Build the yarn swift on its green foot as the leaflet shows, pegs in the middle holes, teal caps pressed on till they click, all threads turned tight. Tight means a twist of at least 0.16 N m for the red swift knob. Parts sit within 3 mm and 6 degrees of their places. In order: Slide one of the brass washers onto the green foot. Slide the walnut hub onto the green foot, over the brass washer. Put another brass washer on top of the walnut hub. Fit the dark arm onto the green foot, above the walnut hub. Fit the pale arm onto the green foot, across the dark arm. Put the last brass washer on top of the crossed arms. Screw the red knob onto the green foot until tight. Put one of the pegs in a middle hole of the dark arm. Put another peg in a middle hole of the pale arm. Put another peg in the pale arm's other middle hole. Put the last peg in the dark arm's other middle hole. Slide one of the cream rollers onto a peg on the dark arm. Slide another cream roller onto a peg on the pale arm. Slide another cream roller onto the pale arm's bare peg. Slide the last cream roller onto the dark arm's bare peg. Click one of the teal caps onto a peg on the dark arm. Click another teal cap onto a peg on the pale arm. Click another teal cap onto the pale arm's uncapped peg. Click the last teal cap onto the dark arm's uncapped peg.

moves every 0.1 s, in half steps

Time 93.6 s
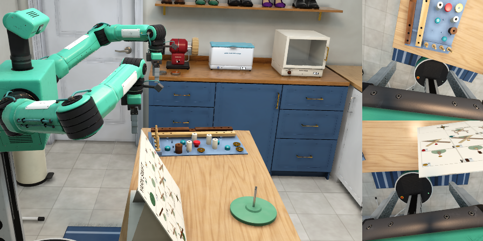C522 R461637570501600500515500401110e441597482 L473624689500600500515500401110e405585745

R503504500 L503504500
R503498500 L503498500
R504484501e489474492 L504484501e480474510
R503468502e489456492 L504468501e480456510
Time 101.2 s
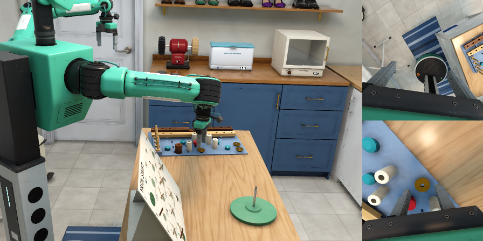C522 R531697661500600501458501409053e530607576 L404601752500600500580500440110e317561744

R503558500e500512507
R503532500
R503514500
hold
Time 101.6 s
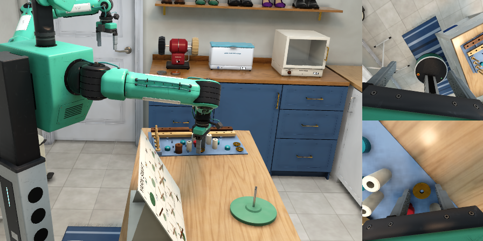C522 R531702661500600501458501409053e530609578 L404601752500600500580500440110e317561744

R503504502500500500460
R503506502500500500460
R504506501500500500460
R503506500500500500490
R503506500499500502490
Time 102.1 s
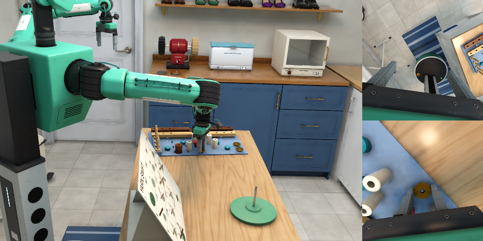C522 R531702661501600501458502409036e530609578 L404601752500600500580500440110e317561744

R503506500499500502490
hold
hold
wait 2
R504478498
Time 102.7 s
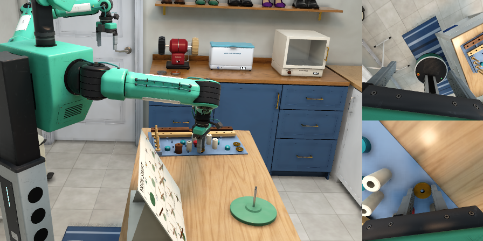C522 R531702661501600501458501409036e530610578 L404601752500600500580500440110e317561744

R507452490
R518442466
R531448433
R538464411
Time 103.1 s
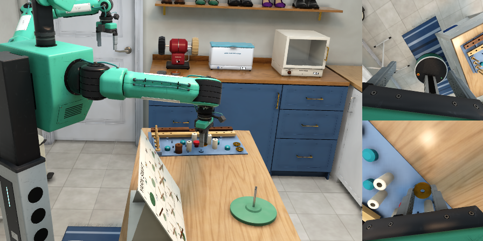C522 R534691653501600501458501409036e529605567 L404601752500600500580500440110e317561744

R541480403
R542488401e480482404
R545488401e475480403
R542488401
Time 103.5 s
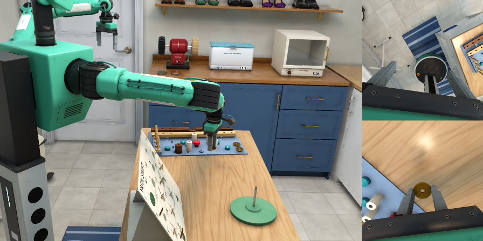C522 R542686632501600501458501409036e525602547 L404601752500600500580500440110e317561744

R542488399
R543486400
R543488400
R542488401
